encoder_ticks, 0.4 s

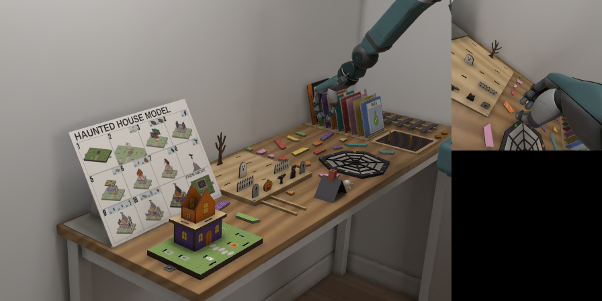R joints 98 21 121 1 0, 2 -517 997, 0 0 -100, -14 -99 0, 14, tips 15 32 124, 21 62 125, 4 61 126. Torso joints 674. Base. Camera 1753 503 1620, -73 -59 -35, -63 77 3
3163,2289,3419,2063,2050,14,15,32,124,21,62,125,4,61,126,674,0,0,2048

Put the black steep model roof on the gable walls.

3150,2283,3449,2039,2052,24,15,25,124,21,68,125,4,68,126,674,-1,0,2048
